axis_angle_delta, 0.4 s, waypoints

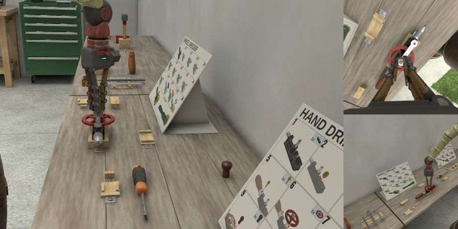R 499 132 888, -2 1 -100, -95 -31 1, 15. Base. Camera 133 -909 1255, 49 80 -34, 86 -51 4

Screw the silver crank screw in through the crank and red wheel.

position: 0.0 0.1 -0.1; rotation: 0.01 -0.01 1.00 55.1
base: 0.0 0.0 0.0
